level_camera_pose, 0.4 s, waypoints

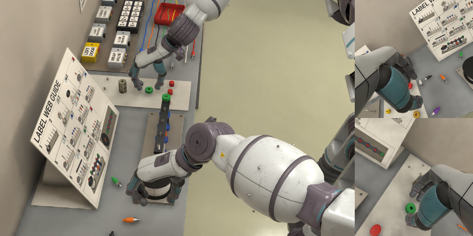R -76 1185 1493, 0 100 -1, -100 0 9, 41, tips 21 27 153, 33 89 155, 9 88 154. L -26 1013 841, 0 100 1, 100 0 -8, 44, tips 21 -26 153, 30 -90 155, 6 -90 154. Base. Camera 2088, 1 67 74, 100 -2 0
R481796623500600499400500509041t500500500i500500500m500500500 L493753460500600501600500492044t500500500i500500500m500500500 B500500500

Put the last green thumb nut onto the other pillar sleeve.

R481800624500600499400500509042m500501500 L493753460500600501600500492045t500501500i500501500
